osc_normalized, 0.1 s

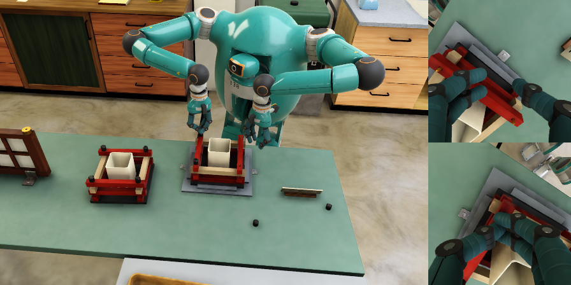R 373 -93 135, 0 0 -100, -80 59 0, 0, tips 0 -2 142, 12 1 145, -12 2 145. L 362 132 148, 0 -1 -100, 51 86 -1, 29, tips 0 24 145, 12 -23 147, -12 -23 147. Base. Camera 1280 377 945, -69 -31 -65, -42 91 1

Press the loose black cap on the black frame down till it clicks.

[0.000, 0.001, -0.020, 0.000, 0.000, 0.000, 1.00, 0.000, -0.048, 0.028, 0.000, 0.039, 0.018, 0.000, 0.041, 0.020, 0.000, 0.000, 0.000, 0.000, 0.000, 0.000, 0.53, 0.000, 0.000, 0.000, 0.000, 0.000, 0.000, 0.000, 0.000, 0.000, 0.000, 0.000, 0.000]
